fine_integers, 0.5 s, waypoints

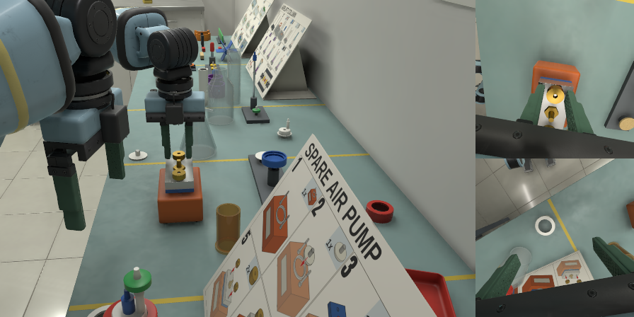R 456 63 208, 0 0 -100, 0 100 0, 110. L 464 394 107, 0 -1 -100, 98 20 0, 31. Base. Camera 695 -375 494, -13 88 -45, 99 15 2
45579,6316,20764,-10,31401,-1,11000,46364,39367,10696,19815,24296,-46,3138,0,0,0

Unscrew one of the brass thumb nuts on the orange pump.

45593,6309,20756,-9,31403,-1,11000,46382,39376,10714,29407,10845,-49,3138,-39,0,-1
